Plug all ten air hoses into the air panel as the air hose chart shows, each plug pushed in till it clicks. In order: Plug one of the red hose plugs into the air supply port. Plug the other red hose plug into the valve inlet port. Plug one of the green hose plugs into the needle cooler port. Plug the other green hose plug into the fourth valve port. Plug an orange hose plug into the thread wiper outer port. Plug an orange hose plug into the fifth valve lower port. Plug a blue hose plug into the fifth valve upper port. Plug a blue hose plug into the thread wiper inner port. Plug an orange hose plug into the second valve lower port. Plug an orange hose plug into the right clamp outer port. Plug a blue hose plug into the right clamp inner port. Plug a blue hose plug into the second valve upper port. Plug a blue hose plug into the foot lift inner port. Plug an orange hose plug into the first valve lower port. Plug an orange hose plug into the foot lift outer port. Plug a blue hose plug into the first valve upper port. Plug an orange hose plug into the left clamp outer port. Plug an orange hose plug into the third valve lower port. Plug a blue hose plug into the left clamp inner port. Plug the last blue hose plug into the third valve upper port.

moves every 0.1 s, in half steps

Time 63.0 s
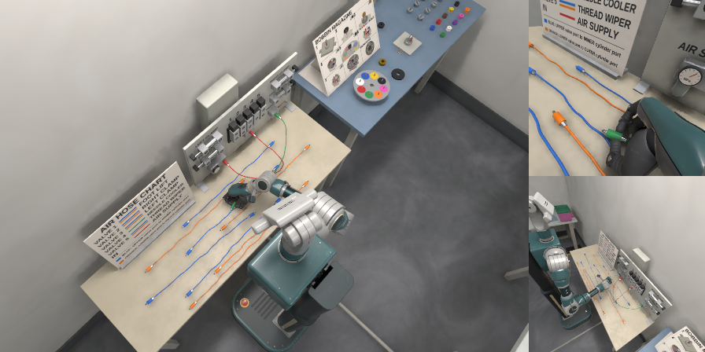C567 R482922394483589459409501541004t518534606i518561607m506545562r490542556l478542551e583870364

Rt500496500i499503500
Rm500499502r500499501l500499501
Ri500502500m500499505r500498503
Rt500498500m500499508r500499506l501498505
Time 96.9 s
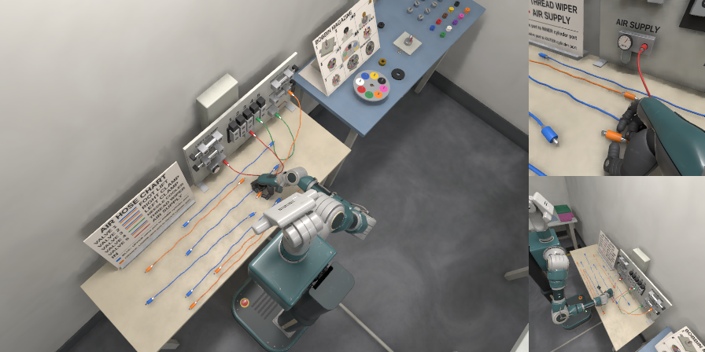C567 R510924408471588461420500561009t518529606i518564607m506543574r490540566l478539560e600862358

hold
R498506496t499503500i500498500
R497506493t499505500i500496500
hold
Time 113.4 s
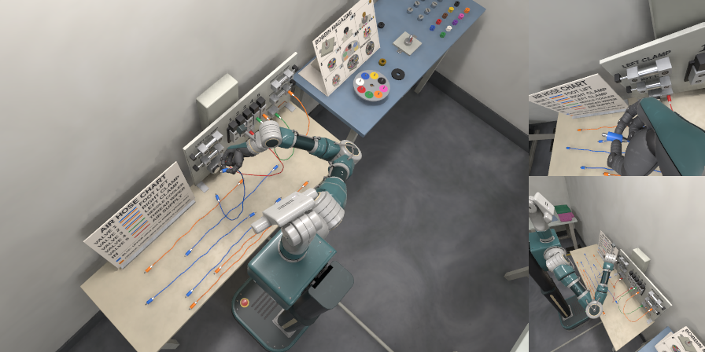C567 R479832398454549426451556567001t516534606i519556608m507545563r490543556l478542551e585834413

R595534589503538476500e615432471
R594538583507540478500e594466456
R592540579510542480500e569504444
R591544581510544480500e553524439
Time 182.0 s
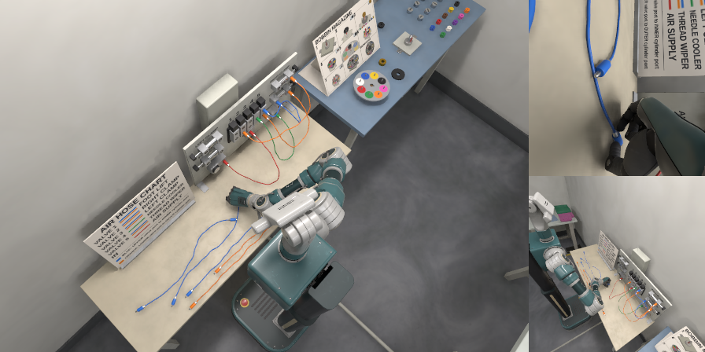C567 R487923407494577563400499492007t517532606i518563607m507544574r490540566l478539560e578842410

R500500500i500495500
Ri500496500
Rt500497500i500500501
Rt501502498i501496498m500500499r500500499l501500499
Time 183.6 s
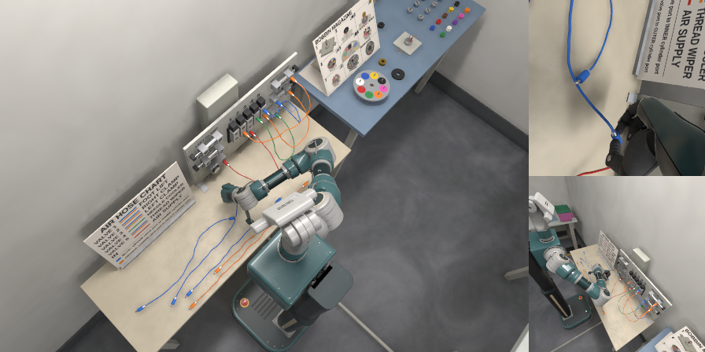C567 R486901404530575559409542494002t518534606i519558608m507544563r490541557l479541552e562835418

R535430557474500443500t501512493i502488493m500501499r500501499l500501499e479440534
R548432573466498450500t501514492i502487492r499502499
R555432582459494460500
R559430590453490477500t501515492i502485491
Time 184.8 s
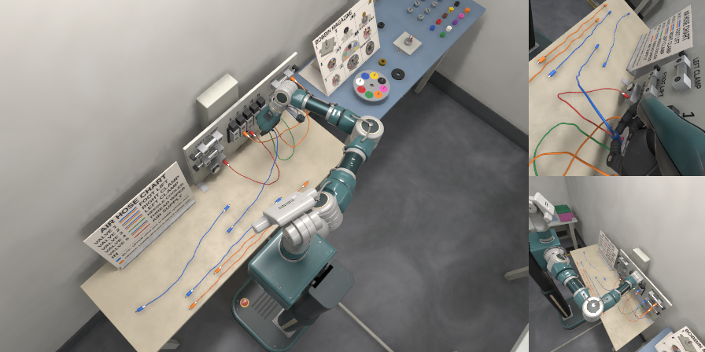C567 R521860460508596526424523438002t518534607i518557608m507545563r490543556l478542551e598800418

R569454608513482551500t501507497i501493496
R565470607517484548500t500508496i501493496
R555482604518486542500
R535492586515488533500
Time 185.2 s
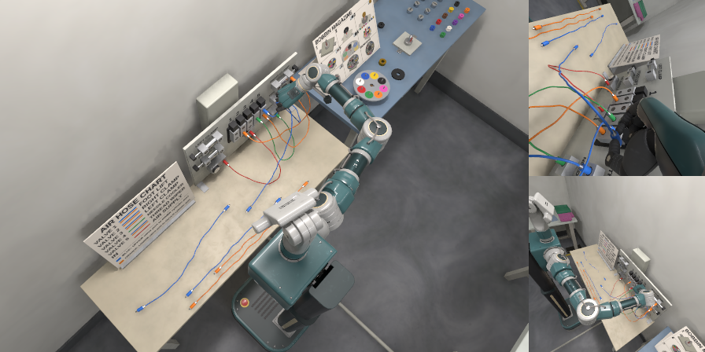C567 R533853483473590534427504432002t519534607i518557608m507545563r490543556l478542551e601799416

R513498565510492521500e455524526
R495500537505496510500t501510495i502491495
R488496519t500509496i501492496
Rt500508496i501494496
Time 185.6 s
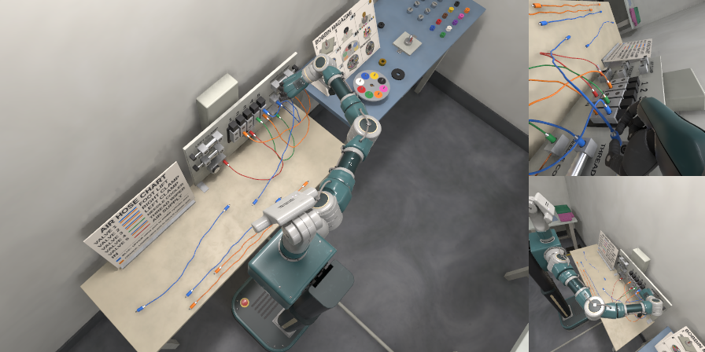C567 R533853493463586536430499429002t519534607i518557608m507545563r490543556l478542551e594802420

hold
R502498497501500498500
hold
hold
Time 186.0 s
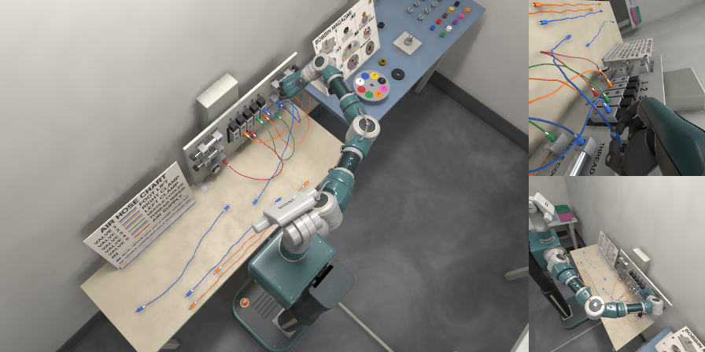C567 R533853494463586536430500429002t519534607i518557608m507545563r490543556l478542551e594802420

hold
hold
R496498500505492503500
R492498502506484506500
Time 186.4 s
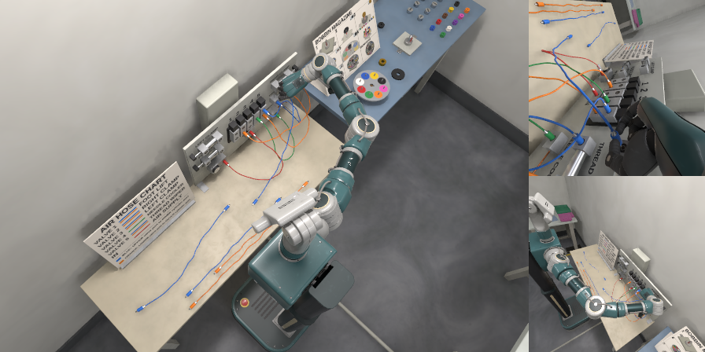C567 R532853494461585536432500426002t519534607i518557608m507545563r490543556l478542551e593803420

R488498504504486505500
R489498502
R491496504502498501500
R491496504
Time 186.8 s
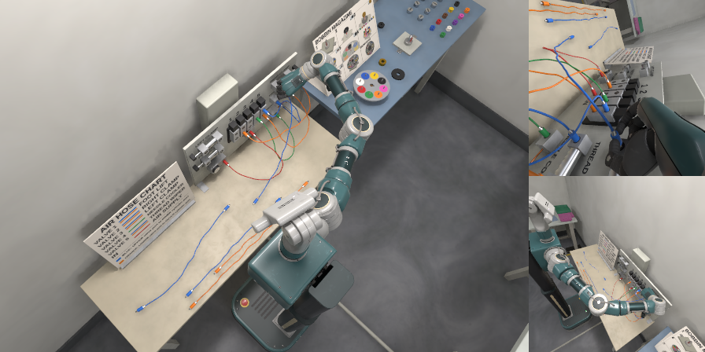C567 R530852495458583535436500423002t519534607i518557608m507545563r490543556l478542551e589804422

R492496502
Rt499509495i501492496
Rt499511495i502491496
Rt499512494i502489495
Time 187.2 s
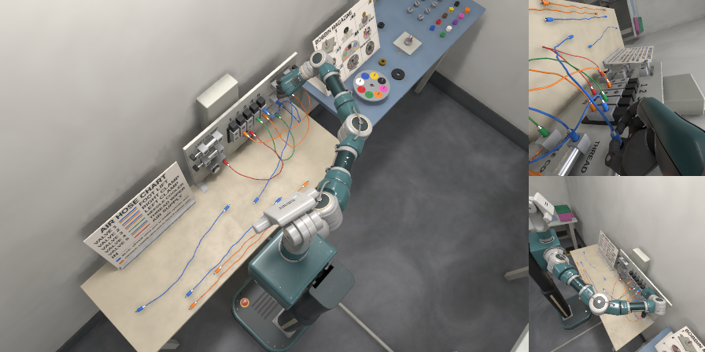C567 R530852496458583535436500423002t519534607i519557608m507545563r490543556l478542551e588804423

Rt499514493i502488494
Rt500515491i503486492
hold
hold
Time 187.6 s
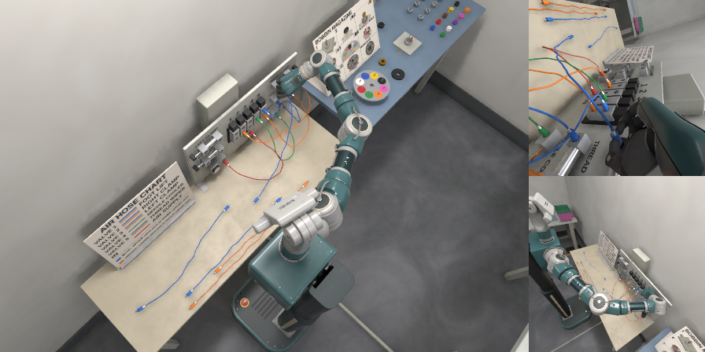C567 R530852496458583535436500423002t519534607i518557608m507545563r490543556l478542551e588804423

R493498500t500518489i503484490
R492498502500498500500t501519488i504483489
R488498504i504482488
R485498505t500520487
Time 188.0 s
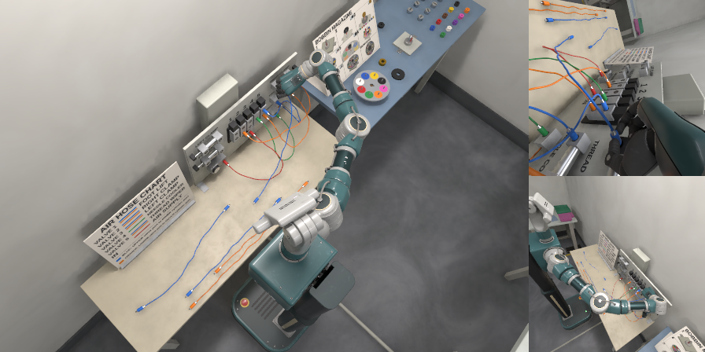C567 R530852496457584535437500423002t520534607i519557608m507545563r490543556l478542551e586805424

R484498506
R483498508500498500500
hold
hold
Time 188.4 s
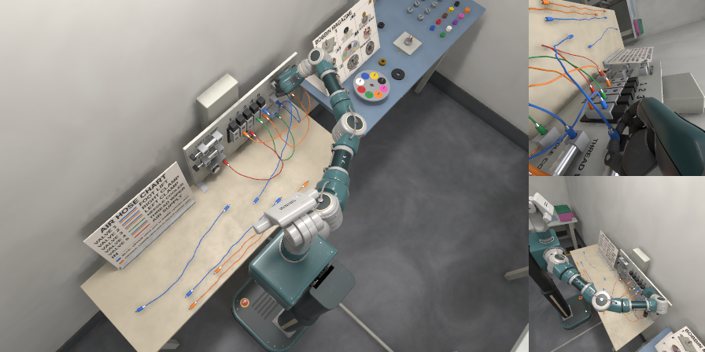C567 R528852497457584534437500422002t520534607i519557608m507545563r490543556l478542551e583805425

hold
hold
R487498501
R486498503
hold
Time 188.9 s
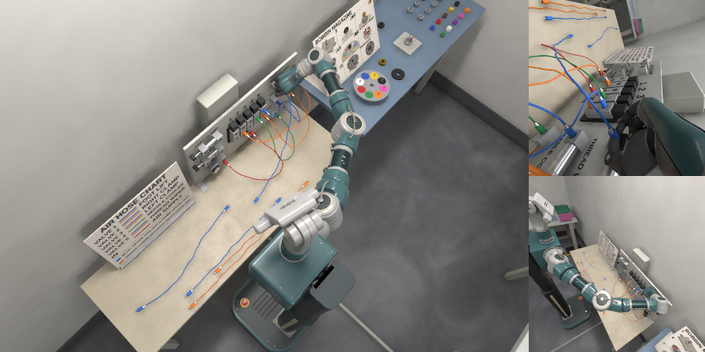C567 R528852498457584534437500422002t520534607i519557608m507545563r490543556l478542551e582805425

hold
R490500501t499515491i503486491
R492500497502502501500t499505498i501495498
R495500497t500499500i500501500
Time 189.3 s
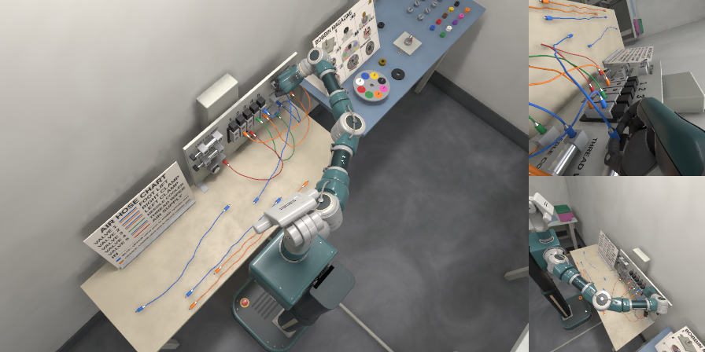C567 R528852498457584535437500423002t520534607i518557608m507545563r490543556l478542551e582805425

R498502496t500499500
R499502494t500498500i500503500
R502500494500502500500t500497500i500503500
R504492490t499494500i499506500m500499502r500499501l500499501
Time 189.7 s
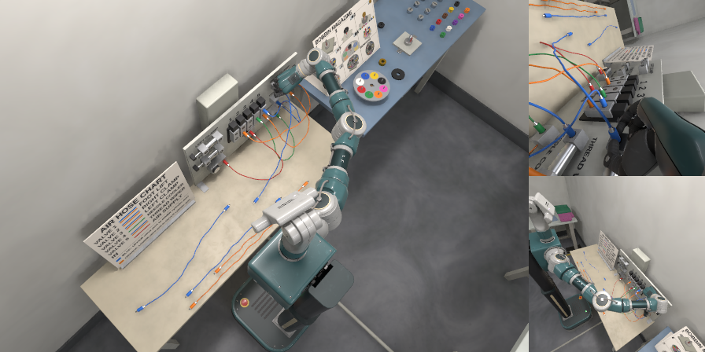C567 R527853498457583535436500423005t520532606i519560608m507545563r490543556l478542551e583805425

R509486486t498495500m500499506r500499502
R517474480t498498500m500498507r500498506l501498505
R526466474t499501500m500499507r500499504l501499504
R528466471t499502500m500500506
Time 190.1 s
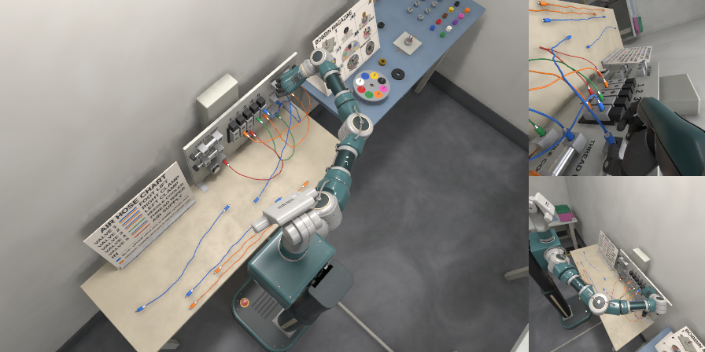C567 R531848495458583535436500423011t518528606i518565608m507543570r490541561l478540555e590803422

R523470474r500498503l501499503
R513482482r500498503
Rr500499503l501499503
Rm500500501r500500502l500500502
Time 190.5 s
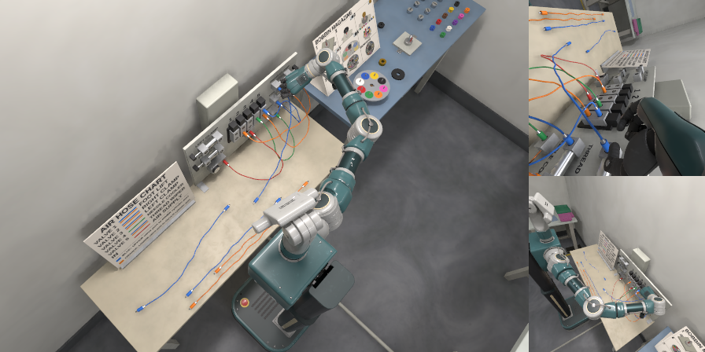C567 R534845492458583535436500423010t518529606i518565608m507543573r490539564l479539558e595801420

hold
Rr500501502
hold
Rl500500501
R502498494
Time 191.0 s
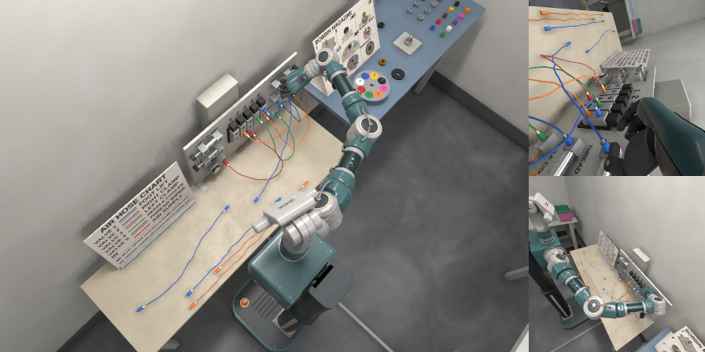C567 R534845492458583535436500423009t518530606i518565608m507543574r490540566l479539559e595801420

hold
hold
hold
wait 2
Re491516504
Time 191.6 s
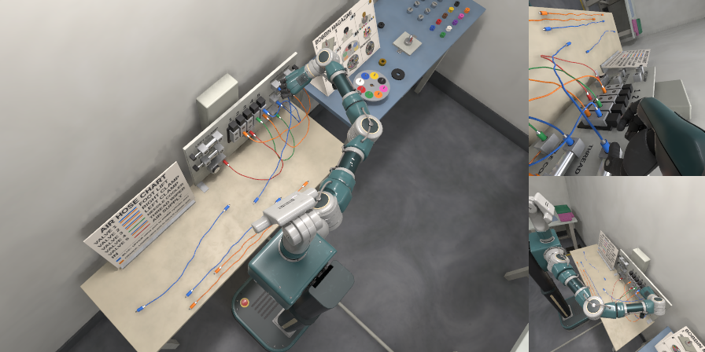C567 R534844492458583535436500423009t518530606i518565608m507543574r490540566l478539560e595801420

R499496497e488522504
Re486528503
Re486528503
Re486528503
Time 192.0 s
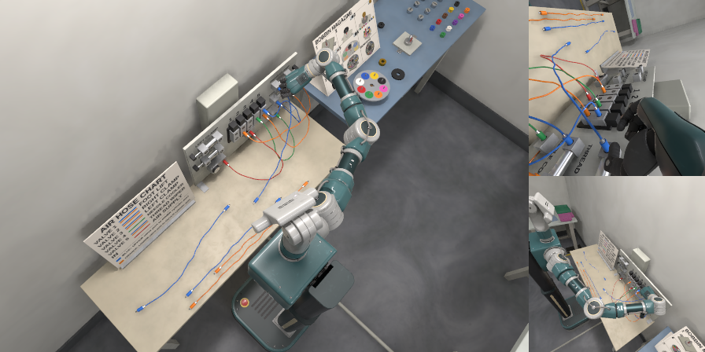C567 R534844492457583535436499423009t518530606i518565608m507543574r490540566l478539560e594805420

Re485528502
Re482532503
Re479532503
Re479530503
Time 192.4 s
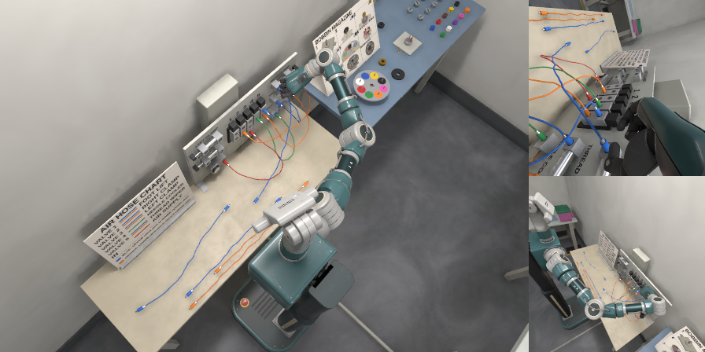C567 R534844492457583535436499423009t518530606i518565608m507543574r490540566l478539560e591811420

hold
hold
hold
R513492482497502498500
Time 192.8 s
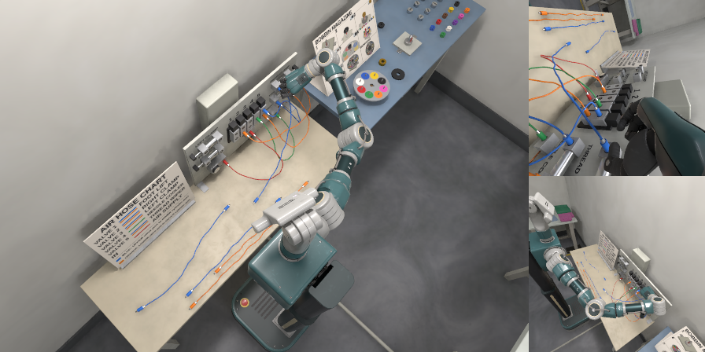C567 R534844492458584535436499423009t518530606i518565608m507543574r490540566l478539560e590813420

R525486468493506496500
R534484450490512494500e570458468
R535488434485516493500e589414457
R527496424483518494500
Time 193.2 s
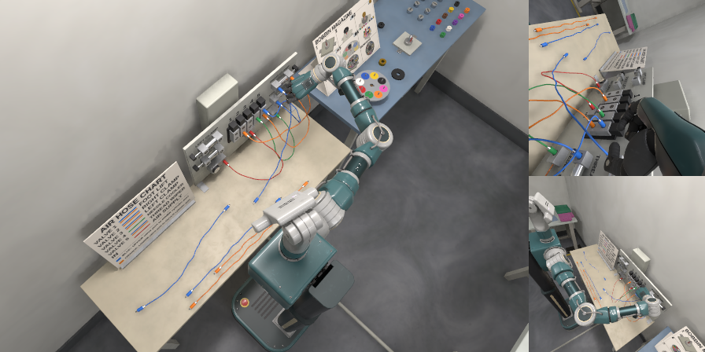C567 R541842482465588532429496430009t518530606i518565608m507543574r490540566l478539560e604803414

R509514418480520494500e547334466
R494532411475524494500
R487552404472532496500e520418468
R477572402469536497500e522478473
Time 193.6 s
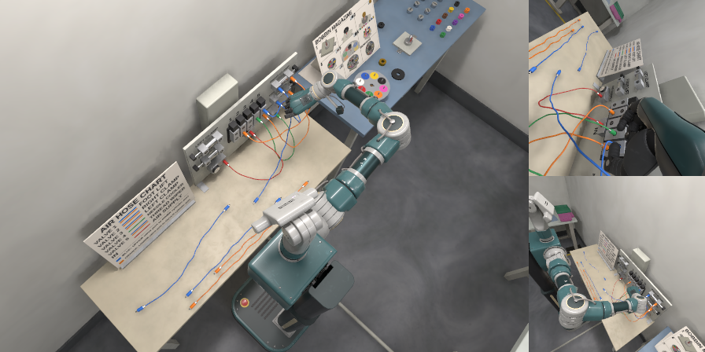C567 R540850465473594522417489445009t518530606i518565608m507543574r490540566l478539560e611776407

R464582404468538499500e520518484
R456584406465538499500e514528492
R450584407464540501500e503524502
R449584409462542500500
